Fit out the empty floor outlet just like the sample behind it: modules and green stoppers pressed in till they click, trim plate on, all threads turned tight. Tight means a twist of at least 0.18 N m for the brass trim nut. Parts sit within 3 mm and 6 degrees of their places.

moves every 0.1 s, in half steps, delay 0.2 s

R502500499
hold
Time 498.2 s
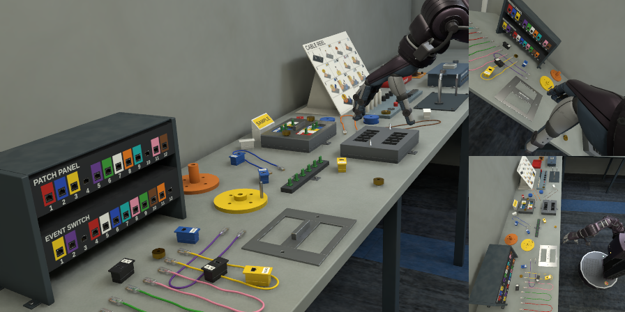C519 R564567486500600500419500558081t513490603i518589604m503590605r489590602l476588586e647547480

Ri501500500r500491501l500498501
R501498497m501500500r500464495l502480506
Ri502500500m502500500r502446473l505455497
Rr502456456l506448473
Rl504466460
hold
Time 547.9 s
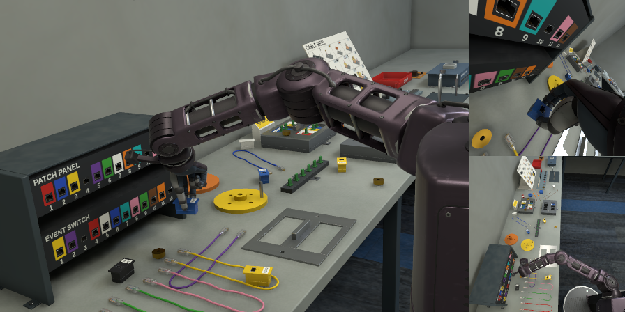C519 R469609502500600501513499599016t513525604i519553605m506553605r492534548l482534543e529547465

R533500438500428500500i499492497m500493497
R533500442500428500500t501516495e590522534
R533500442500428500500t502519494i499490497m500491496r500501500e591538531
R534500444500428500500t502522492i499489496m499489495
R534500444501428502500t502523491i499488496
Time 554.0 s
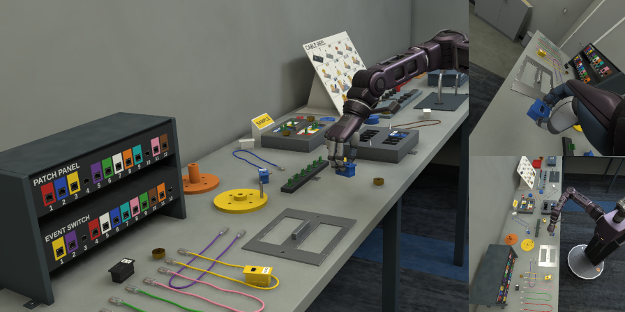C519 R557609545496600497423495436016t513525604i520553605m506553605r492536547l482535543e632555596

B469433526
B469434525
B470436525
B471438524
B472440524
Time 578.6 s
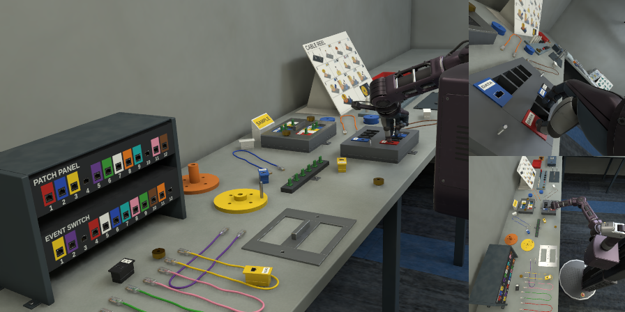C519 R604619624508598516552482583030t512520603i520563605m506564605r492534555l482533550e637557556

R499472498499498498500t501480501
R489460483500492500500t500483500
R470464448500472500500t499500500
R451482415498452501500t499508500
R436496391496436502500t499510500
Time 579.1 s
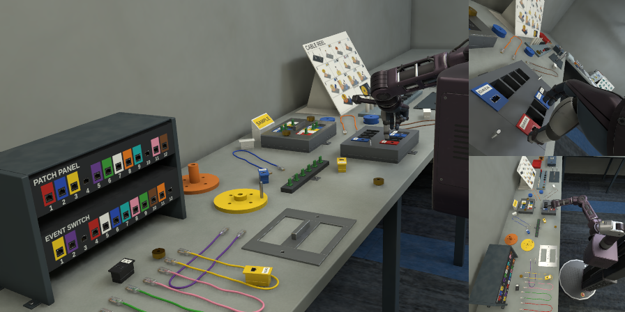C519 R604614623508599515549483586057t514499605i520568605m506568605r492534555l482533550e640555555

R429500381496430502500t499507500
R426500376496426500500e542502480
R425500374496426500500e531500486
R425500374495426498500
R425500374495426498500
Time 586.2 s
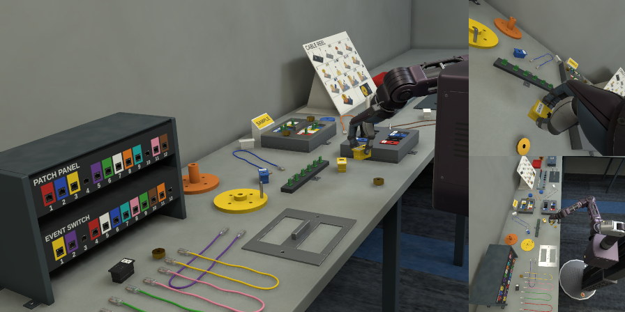C519 R574610575497600503445496584016t512524604i520552605m505553605r491536547l482535543e655558550

R574500624502574499500t502518494i498491497m499491496
R571500623502574499500
R572500625502572499500t502517495
R571500623501572497500
R567504616503568496500
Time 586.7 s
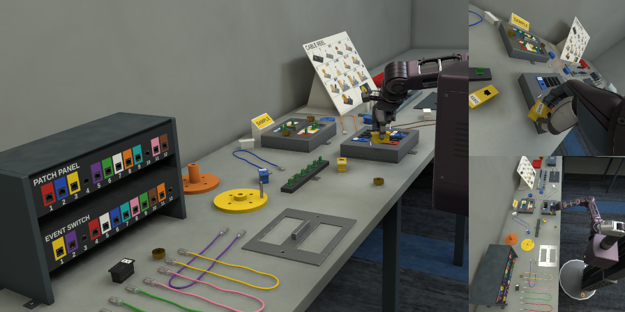C519 R593610605499600504504496600016t512524604i520552605m505553605r491536547l482535543e655558550

R558510603503562496500m500492497
R542520575502546499500
R525528543502528499500e451496514
R509522518t502516495i499492497e471488509
hold
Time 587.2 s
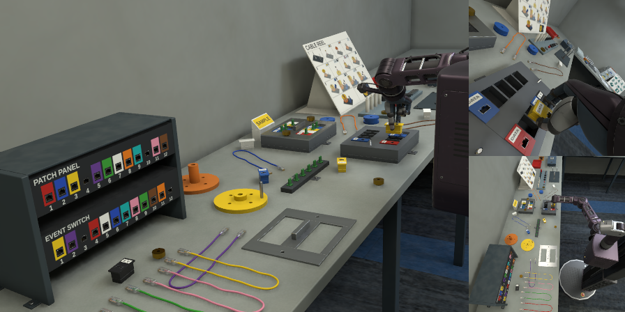C519 R608613630502600504551495586016t512524604i519552605m505553605r491536547l482535543e641560555

R496500497
hold
Rt502518494i499491497m499491496
Ri499490497
Rt502519494
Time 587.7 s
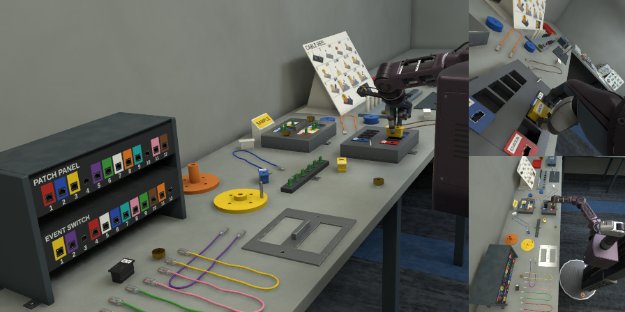C519 R608615631503600505553494585016t512524604i520552605m505553605r491536547l482535543e637558556

R501500497499502498500
R502504499498506496500t502518494
R500506500
R499504498t502517495i498491497
R498506496
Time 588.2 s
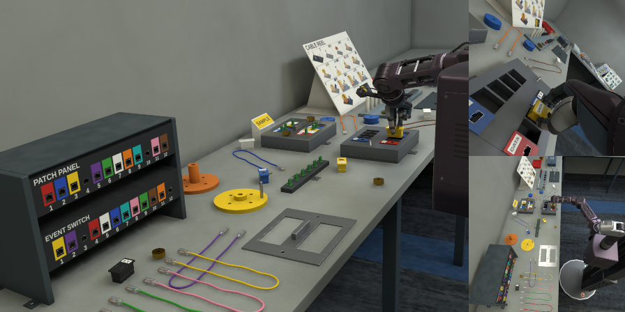C519 R609616631504600504555494584016t512524604i520552605m505553605r491536547l482535543e636559556

R501508497t502516495
R501510497m500492497
R499510498
hold
R501502497
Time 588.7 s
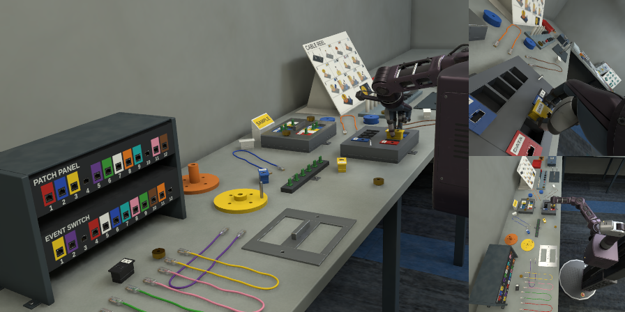C519 R609618631504600504555494583016t512524604i519552605m505553605r491536547l482535543e635560557

hold
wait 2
Rt501510497i500495498m500495498
Rt500502500i500499500m500499500
Rt500498500i500502500m500502500
Rt500497500i499504500m500504500
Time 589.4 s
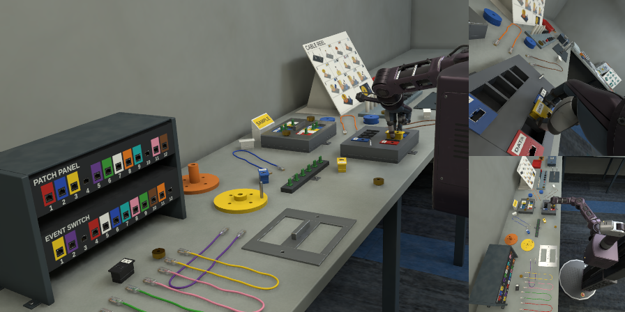C519 R609619631504600504555494583016t512524604i520552605m505553605r491536547l482535543e635560557

Rt500493500i500509500m500509500r500499501l500499501
Rt501492500i500510500m500509500r500498503l500500502
Rt501495500i500506500m500506500r500499505l500499503
Ri500502500l501498505
Rr500500502
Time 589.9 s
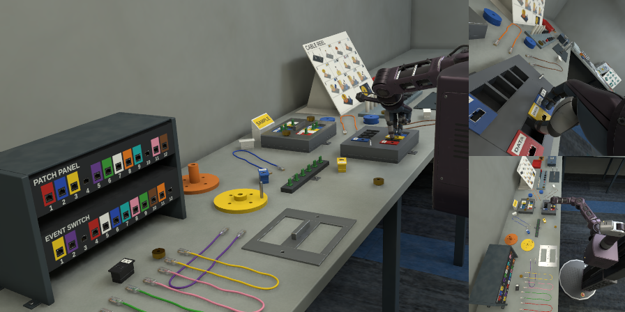C519 R609619631504600504555494583032t512517604i520561605m505561605r491535548l481535544e635560557

Rt500501500r500500502l500500502
Rl500500501
Rr500500502l500500502
R498490496502500499500l500500501
R498472496504500498500r500500502
R502462499509500495500l501500501
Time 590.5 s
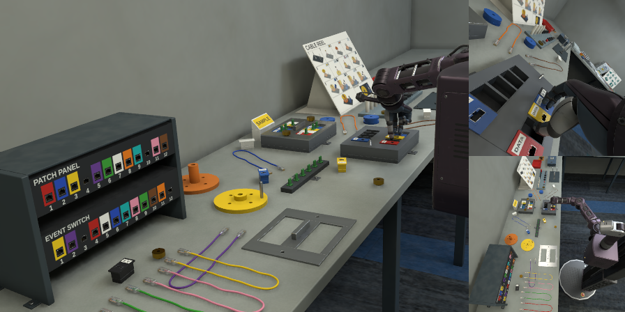C519 R609619631504600504555494583035t513516604i519563605m505563605r491534553l482533549e635560557

R509472509514500493500
R517492516518500491500
R516512518514500493500
R513524511
R505528504504500498500
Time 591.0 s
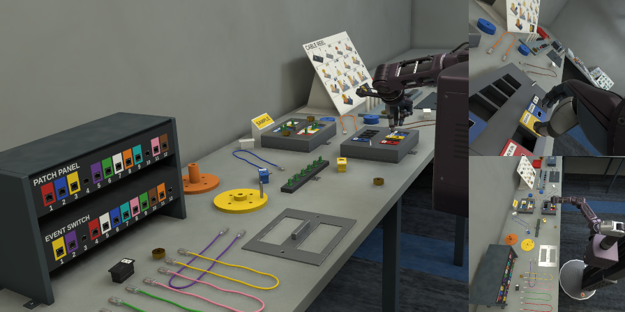C519 R610614633509599512555485582035t513516604i519563605m505563605r491534555l482533550e636559556

R502530499
R498530496
R501534497
R504534503t500496501
Rt500493502
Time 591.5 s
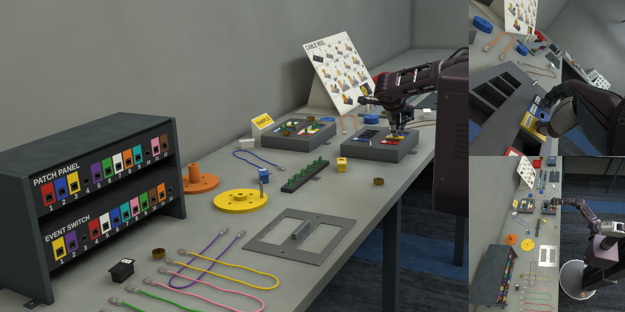C519 R612618635510598516554481582032t512519603i519563605m505563605r491534555l482533550e635561556

Rt500491503
Rt501490503
R505528506t501486503i500504500m500504500
R505512506499500498500t501471501i500516500m500516500
R504492507497500499500t501464498i500518500m500517500
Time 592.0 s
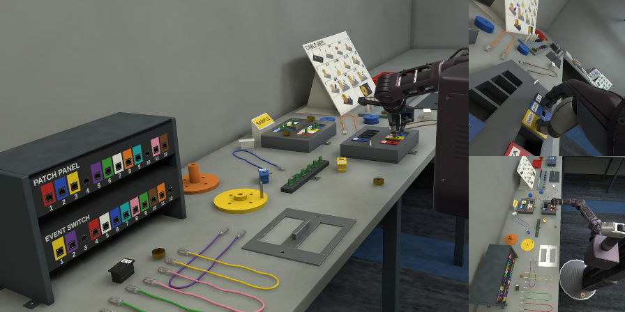C519 R611619634509598516554482582030t512521603i519563605m505563605r491534555l482533550e635562556

R500470504t500462496e507480501
R495450498t500468493
R496434493t499498499
R499436494t499511503
R503458496t499513503
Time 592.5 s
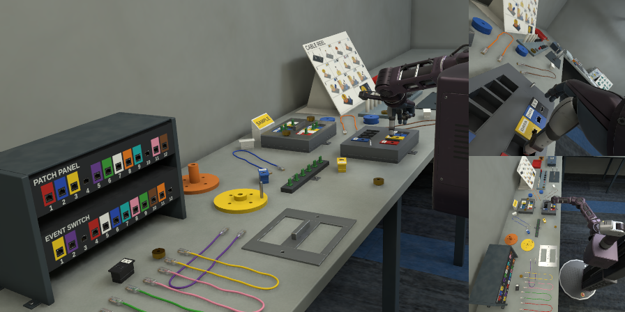C519 R612614636509599514554484582081t514485601i520581605m505580605r491534555l482533550e636559556

hold
R499496498
hold
hold
B500502500
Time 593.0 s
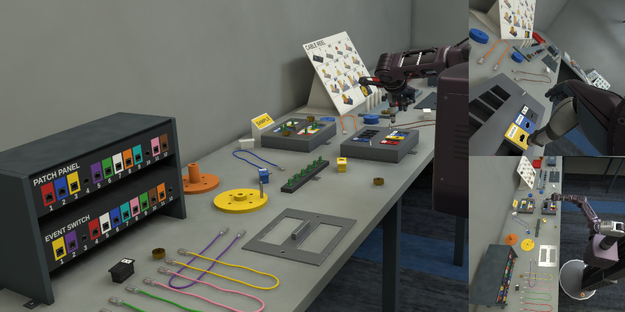C519 R612605636509599514554483582071t513497604i520581605m505581605r491534555l482533550e638556556

B499507499
B498515499
B497524499
B495532500
B494540500
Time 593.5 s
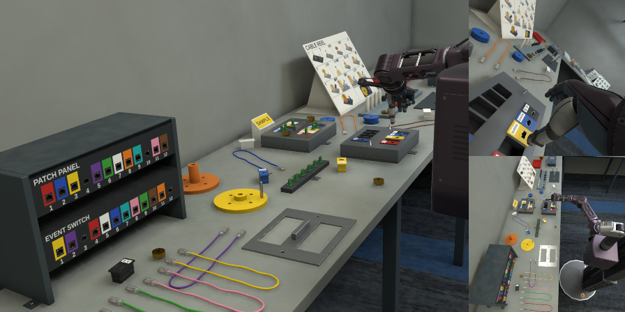C519 R611606634509599514554483582071t513497604i520581605m505581605r491534555l482533550e636556553

B493548499
B492553498
B491558499
R501498497 B490564499
B490569499
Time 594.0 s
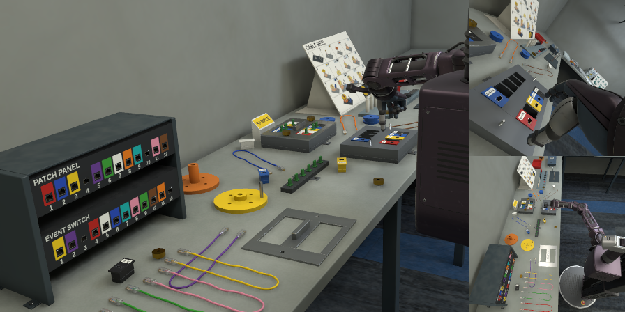C519 R599605615509599514555483582071t513497604i520581605m505581605r491534555l482533550e624556535

B489570498
B489572499
B489572499
B490571499
B490568498
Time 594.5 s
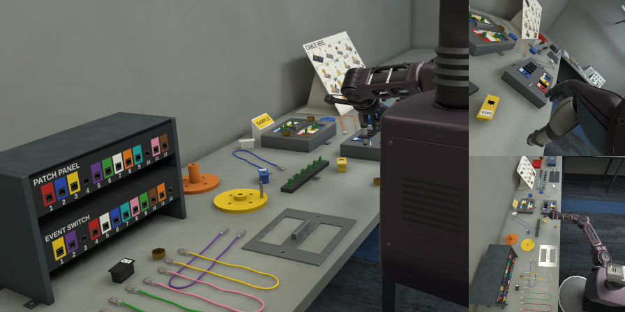C519 R580605585509599514555483582071t513497604i520581605m505581605r491534555l482533550e605556505

B490566498
B490562499
B491557499
B492551499
B494544499
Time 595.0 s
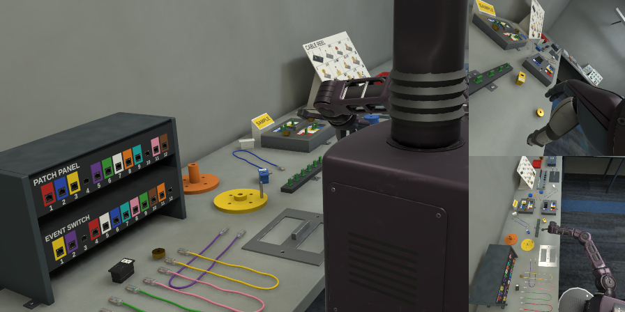C519 R561605555510598514555483581071t513497604i520581605m505581605r491534555l482533550e585556475

B495536499
B496529499
B497520500
B498511500
hold
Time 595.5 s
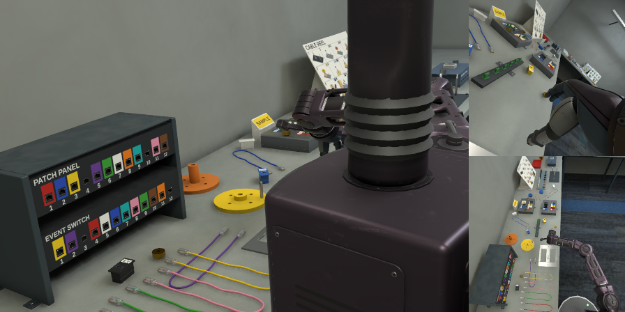C519 R549605536510599514556483581071t513497604i520581605m505581605r491534555l482533550e573556456

hold
hold
hold
hold
hold
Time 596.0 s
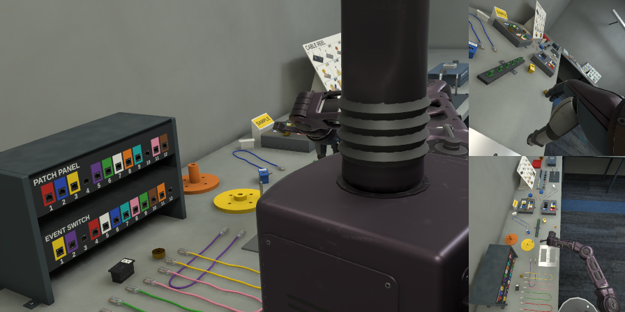C519 R548606534509599514556483581071t513497604i520581605m505581605r491534555l482533550e571556454

hold
hold
R478498484501498502500
R453498470500498504500
R424498454502496508500e489488501
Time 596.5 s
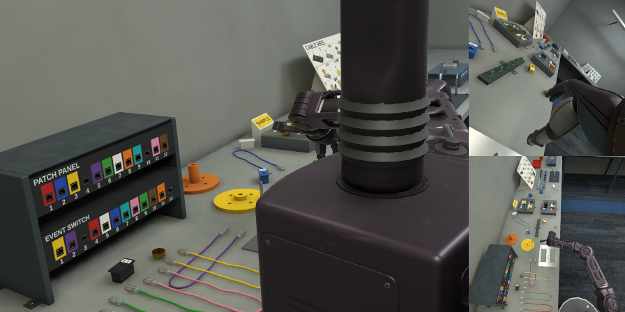C519 R547605534509599514556483581071t513497604i520581605m505581605r491534555l482533550e572556454

R405498444501496511500e479476502
R388498432502494512500e466464504
R381498427502494512500e455468505
R377498424501494515500e446470505
R378500426501494515500e434466503
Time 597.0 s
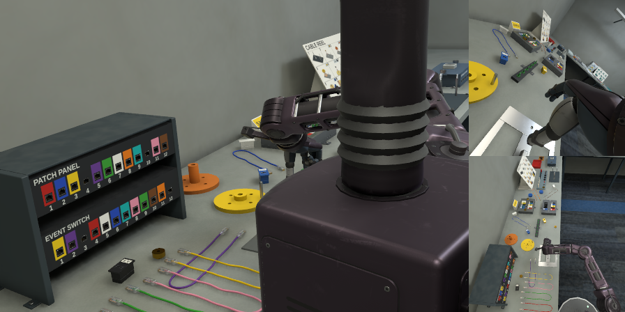C519 R526605522501599516554486583071t513497604i520581605m505581605r491534555l482533550e568552454

R379498428500494513500e428468500
R375498425500494513500e419468495
R378498426500494513500e417476492
R375498425501494515500e408472485
R378498426501494515500e407480481
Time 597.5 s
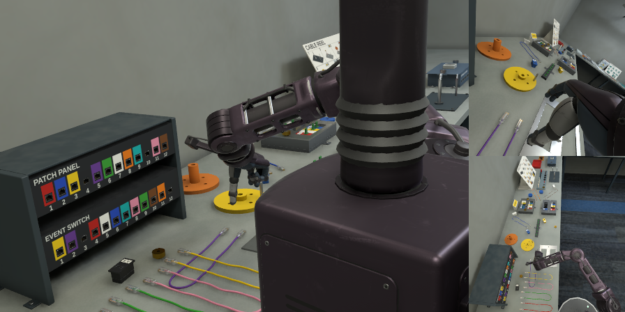C519 R495605504489598517551491585071t513497604i520581605m505581605r491534555l482533550e551544455

R378498426500494513500e409490478
R378500426500494513500e409498473
R378504426500494513500e405498464
R378510426501494515500e404506458
R384522430503494514500e410522457
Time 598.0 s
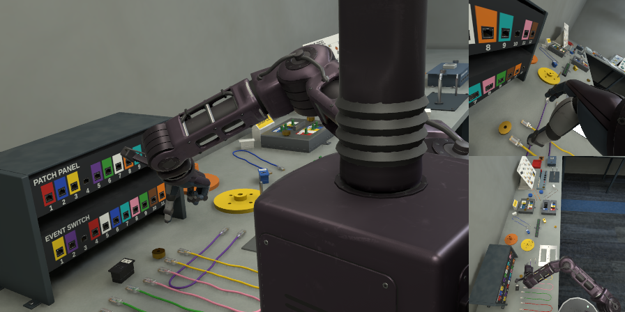C519 R465606487477596517548496588071t513497604i520581605m505581605r491534555l482533550e529540450

R400546439502494512500e421544462
R424562454500496509500e435552466
R457566473e459552478
R482552487e485546492
R498530496501498502500e499530503
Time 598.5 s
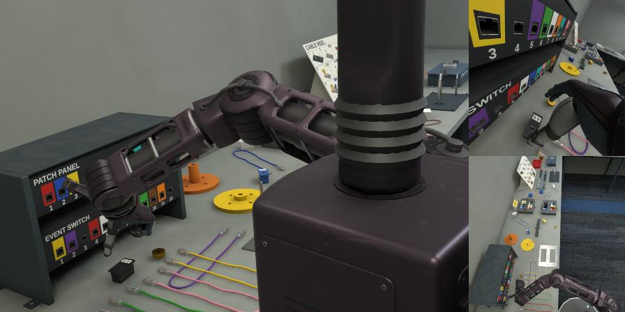C519 R440615473467593516544500590071t513497604i520581605m505581605r491534555l482533550e507547441

Re501508502
hold
R500498496
hold
R502506499t500513500i500489500m500488500
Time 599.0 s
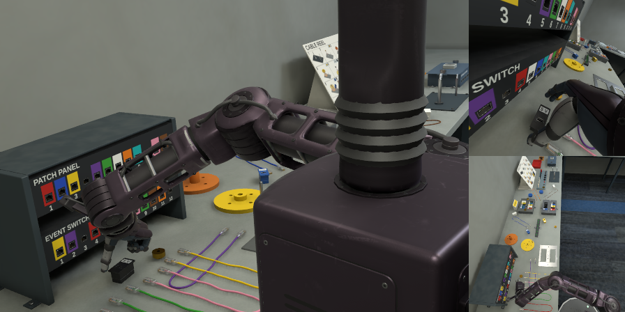C519 R439621473466593516544500590071t513497604i520581605m505581605r491534555l482533550e505553440

R503518501
R502528499t500512500i500489500m500488500
R501528497t500504500i500491500m500495500
R501522497t499500500i500495500m500495500
R501512497t499501500i501500500m500499500
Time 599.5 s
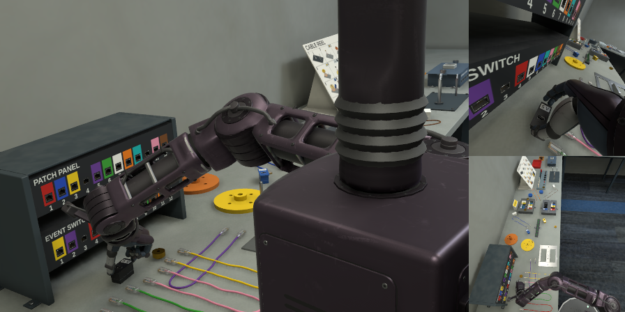C519 R439625473466593516544500590048t513509604i520570606m505569605r491534555l482533550e505555439

Rt500513499i500496500m500495499r500500499l500500499
Rt501524496i499490498m500491497r500500497l500500498
Rt502531492i498484497m499486496
Rt502526493i499484497m499486496l501500498
Rt502526493i499483497m499485496r500500498l501500498
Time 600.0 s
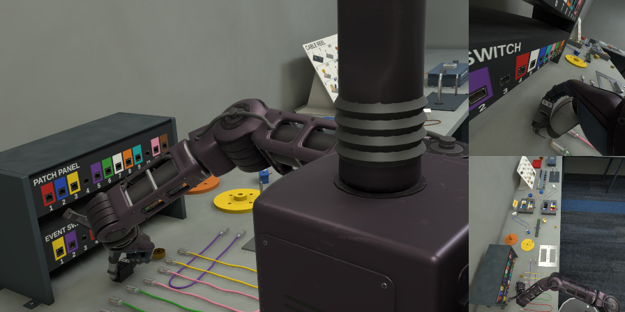C519 R439627473466593516544500590039t513515604i520567605m506565605r491534554l482533549e504557439

Rt502522494i499485497m500486496r500500498
R501486497t501519496i499488499m500489498r500500498l500500498
R501464497t501515497i499491499m500492498r500500498l500500498
R501432497t501512498i500493499m499493499r500500498
R501404497t501509499i500494499m499495499r500500498l500500498
R528406501502490499500t501508499i500495499r500501498e545430522
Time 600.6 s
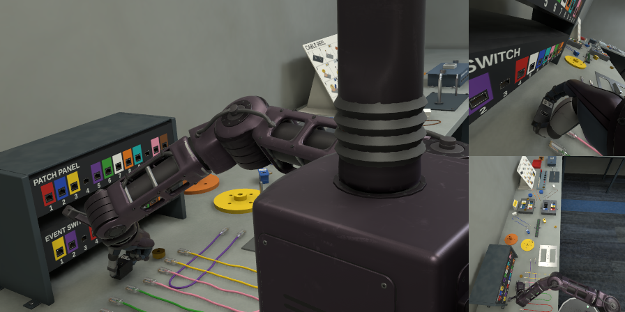C519 R439625473466593516544500590038t512514604i520566605m506564605r492534551l482533546e505555440

R578442507501472497500i500494499l500501498e595434547
R624478512500456496500t501514498i499492499m500493498e644446564
R643498511500450496500t501517497i499490499m500491498r500501499e674476565
R644500508500448496500t501518497l500501499e690506552
R641502507500448496500r500501499e704540536
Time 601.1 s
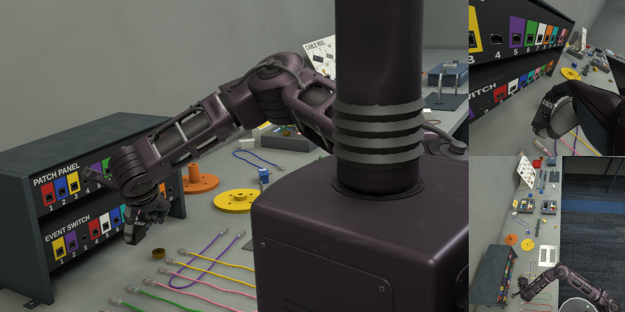C519 R452609474465593512529499596039t513513604i520566605m505564605r492535548l482534543e522541448

R641500505501448497500e709558510
R644500508503448496500t501516497i500491499e708568484
R645498510503448496500
R643498511503448496500t500515498i500492499m500493498
R634498511504450498500
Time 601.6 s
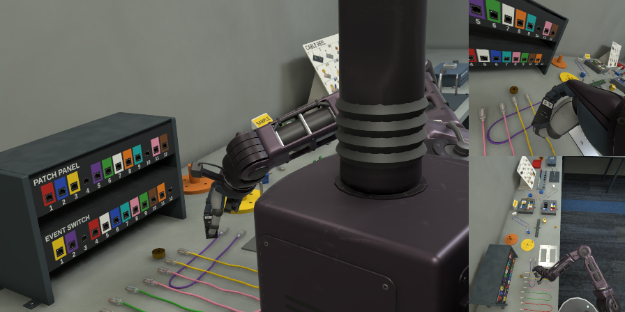C519 R487609476466594497485497599038t513514604i520565605m505564605r492536547l482535542e570549454

R625500509504454498500t500514498
R603500507504460498500t501514498i499493499
R580500506504468498500t502513498
R549500504502480499500
R521500501
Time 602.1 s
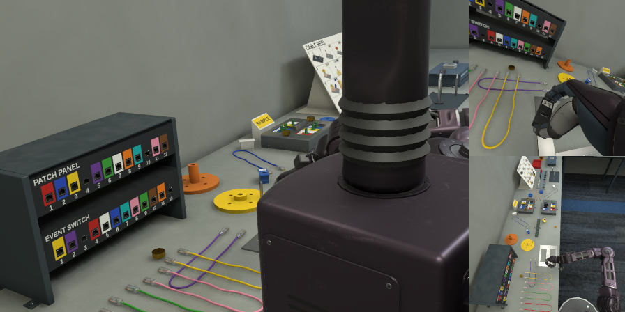C519 R519608478471595488448495585039t512513604i520565605m506564605r492536547l482535542e605562436

hold
hold
Rt501514498
hold
R500500500
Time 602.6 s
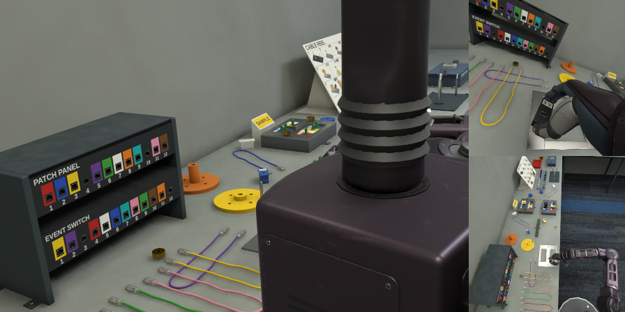C519 R525608478472595486441495580039t513513604i520565605m506564605r492536547l482535542e609564432

R498502501
hold
hold
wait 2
B500498501
B500494501
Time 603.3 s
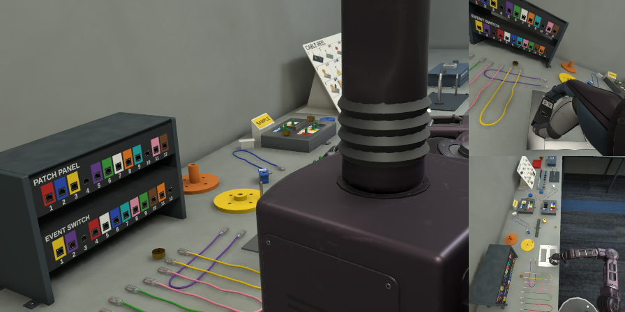C519 R525609479472595486441495581039t513513604i520565605m506564605r492536547l482535542e609564432

B500489502
B500485503
B500481505
B500477506
B500473507
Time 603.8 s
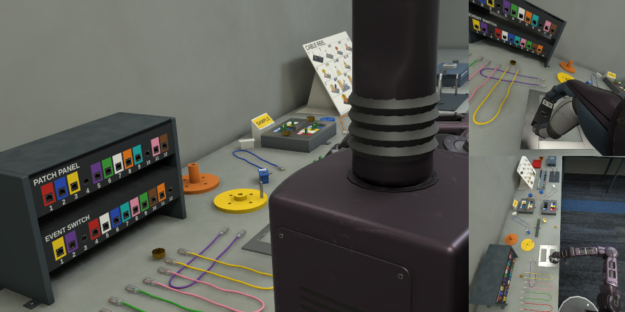C519 R527609482472595486440495580039t513513604i520565605m506564605r492536547l482535542e611564435

B500469507
B500465508
B501461509
B501458510
B500454511
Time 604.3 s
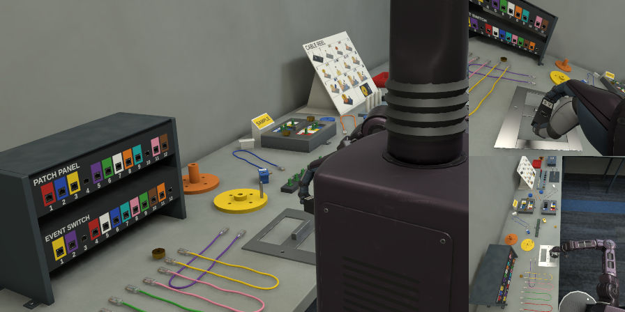C519 R534609493473595485438495578039t513513604i520565605m506564605r492536547l482535542e619564448

B500452512
B501448512
B501446512
B500443513
B500441515
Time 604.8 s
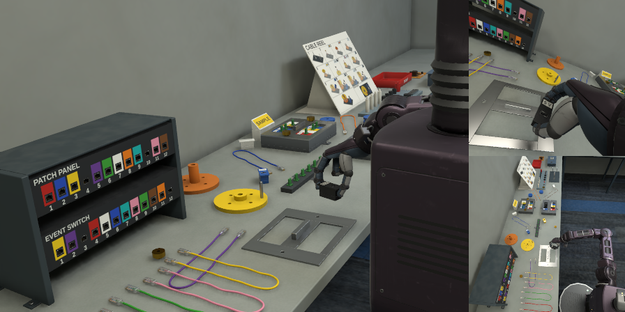C519 R544609512473595484435495576039t513513604i520565605m506564605r492536547l482535542e630564469

B501440515
R498498496 B501437515
B501436515
B501435515
B501435515
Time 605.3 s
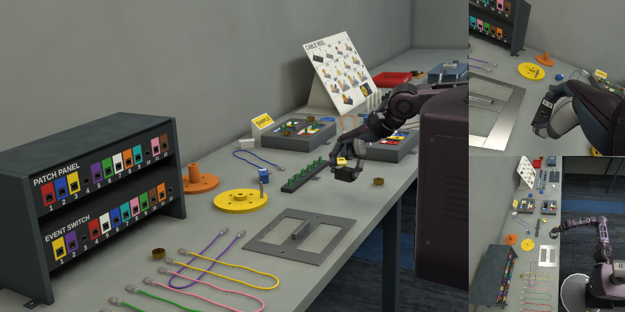C519 R556609536474595482431495572039t513513604i520565605m506564605r492536547l482535542e644564497

B501433516
Rt500514498i500493499m499493499 B501433516
B501434516
B501434516
B501434516
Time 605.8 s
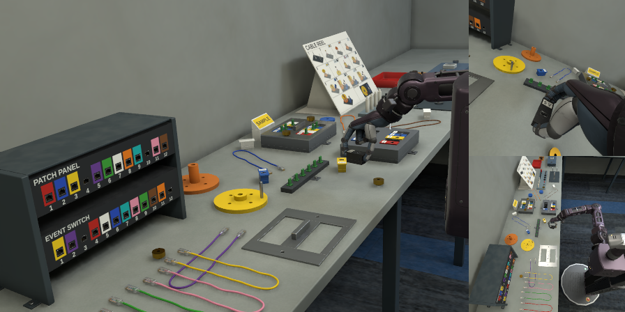C519 R568609563475595481427495568039t512513604i520565605m505564605r492536547l482535542e658564529

B501435515
B501436515
B500439514
B500440514
Rt501513498m500494498 B501442514
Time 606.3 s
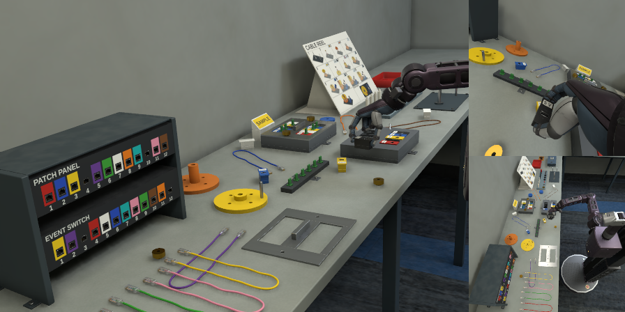C519 R578609590476595479423495564039t512513604i520565605m505564605r492536547l482535542e669564561

B501444514
B501446513
B500449512
Rt501514498m499493499 B500452511
B500456510
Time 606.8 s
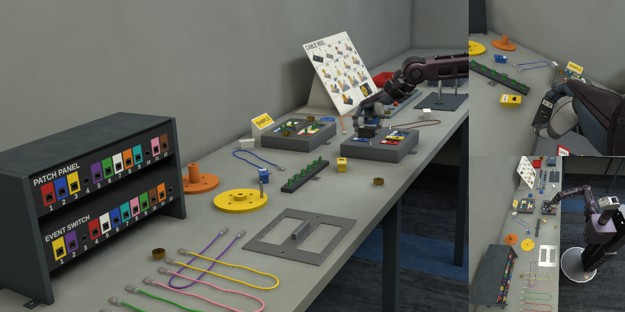C519 R585609614477595478420495560039t512513604i520565605m505564605r492536547l482535542e678564590

B501459510
B501462509
B500465508
B500470507
B500474506
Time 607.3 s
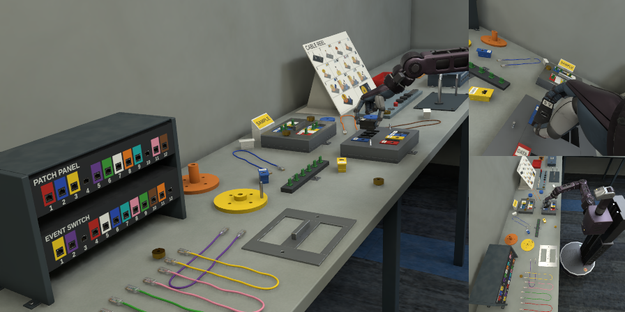C519 R589609632478595478418495557039t512513604i520565605m505564605r492536547l482535542e684564612

B500478505
B500482504
Rt502513498 B500486504
B500491503
B500495501
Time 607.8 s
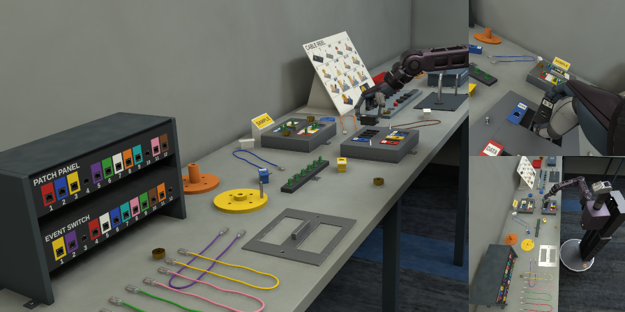C519 R592609641479595477417495556039t512513604i520565605m505564605r492536547l482535542e687564625

hold
hold
hold
hold
hold
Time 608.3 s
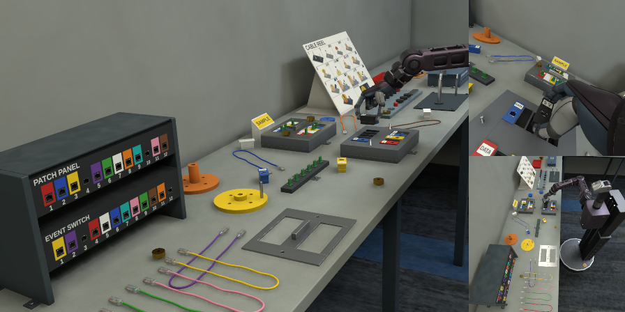C519 R592609643479595477417495555039t513513604i520565605m505564605r492536547l482535542e687564628

R494514497503502496500
R488528495503502494500
R488536495504502495500t500512498m500494498
R495534498
R499522498
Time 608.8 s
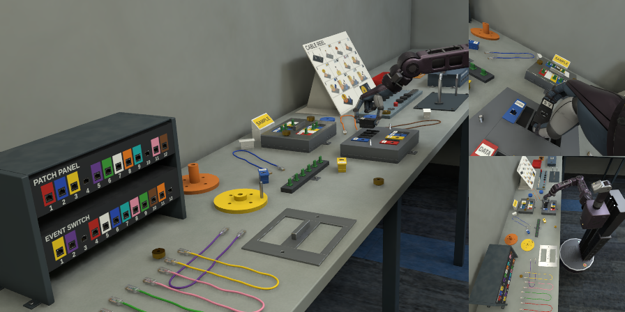C519 R591612643481596479417496556039t513513604i520565605m505564605r492536547l482535542e686564628

hold
Rt501514498i499493499
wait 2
R499502498
R502504499t501515498m500493499
R502506499i500492499
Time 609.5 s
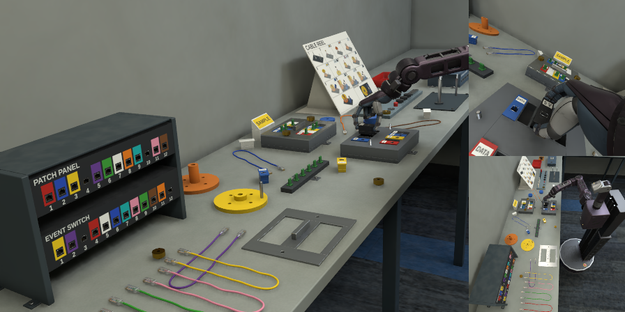C519 R591616643481596479417496556039t512513604i520565605m505564605r492536547l482535542e684563629

hold
R499506498m500493498
R499510498t501514498i499493499
R499512498
R499510498t501513498
